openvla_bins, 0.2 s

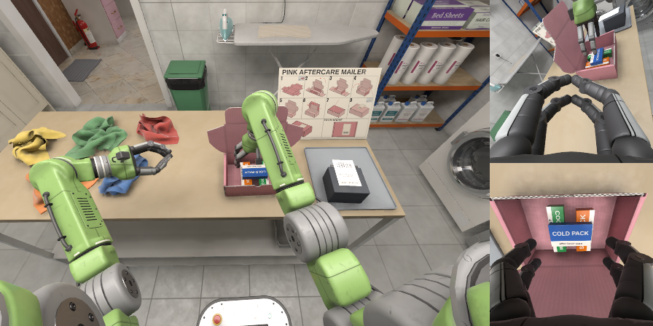R 37 -11 735, -1 50 87, -100 4 -3, 106, tips 18 -62 147, 18 61 147, -18 61 146, -18 -61 147. L -242 -22 637, 78 -20 60, 29 95 -7, 0, tips 18 6 146, 18 -7 146, -18 -6 145, -18 7 146. Base. Head -3 52. Camera 1507, 0 -62 -78

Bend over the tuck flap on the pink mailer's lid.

128 127 127 128 128 128 216 128 128 128 128 128 128 128 128 128 128 128 128 128 128 128 128 128 128 0 128 128 128 128 128 128 128 128 128 128 128 128 128 128 128 128 128
